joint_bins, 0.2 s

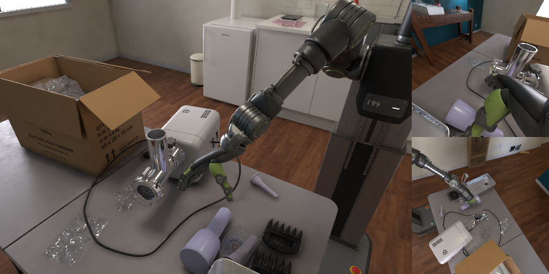R joints 129 -7 -24 89 10 -14 81, 603 -312 195, 46 26 -85, 13 -97 -22, 83, tips 16 -18 107, 25 116 100, 7 117 105, -11 117 100, -33 110 81. Torso joints 784. Camera 996 -48 681, -69 -46 -56, -55 83 0

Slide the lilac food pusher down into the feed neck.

124 128 128 127 128 130 129 255 128 128 128 128 128 128 128 128 128 128 128 128 128 128 128 115
